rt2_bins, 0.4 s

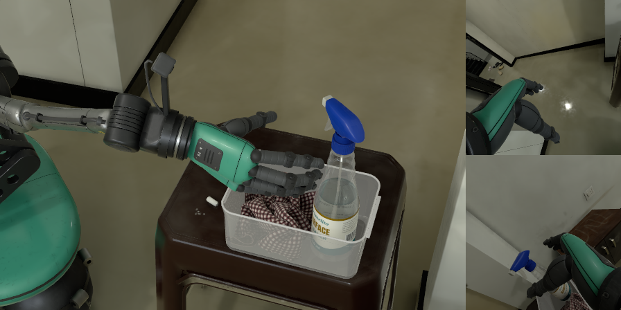R 424 -644 772, 97 -1 -26, -1 -100 0, 96, tips 15 -12 123, 21 104 125, 4 106 125, -13 107 121, -27 102 104. L 431 -2 773, 0 0 -100, -100 0 0, 96, tips 15 12 123, 21 -106 124, 4 -106 125, -13 -107 122, -28 -104 102. Camera -12 -1294 1482, 34 64 -69, 88 -48 -1

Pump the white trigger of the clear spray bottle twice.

0 115 128 136 128 128 128 0 128 128 128 128 128 128 128 128 128 128 128 128 128 128 128 128 128 128 128 128 128 0 128 128 128 128 128 128 128 128 128 128 128 128 128 128 128
